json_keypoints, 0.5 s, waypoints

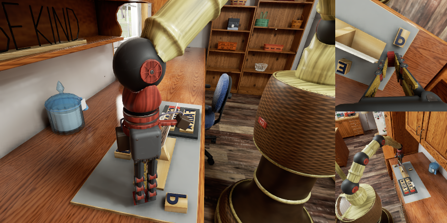R 678 358 49, -1 0 -100, -27 96 0, 21. Camera 656 652 396, -7 -89 -45, -100 6 4
{"arm": {"points": [679.4, 358.1, 169.2, 683.9, 338.2, 49.2, 672.9, 377.8, 49.2]}}

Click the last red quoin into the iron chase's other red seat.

{"arm": {"points": [677.9, 358.0, 163.5, 683.2, 332.9, 43.5, 671.8, 382.8, 43.5]}}
